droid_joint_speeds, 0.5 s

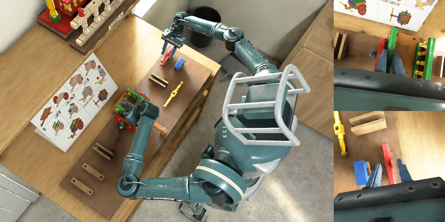R joints 71 37 -91 35 -56 75 -102, 576 -329 80, 0 51 -86, 100 0 0, 38. L joints 65 31 -79 106 -144 83 73, 528 88 171, 57 -1 -82, -1 -100 1, 13. Torso joints 465. Base. Camera 140 535 1547, 16 -37 -92, -84 -54 7

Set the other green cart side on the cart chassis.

[0.00, 0.00, 0.00, -0.01, 0.00, 0.00, -0.01, 1.00, 0.00, 0.00, 0.00, 0.00, 0.00, 0.00, 0.00, 0.62, 0.000, 0.000, 0.000, 0.000]
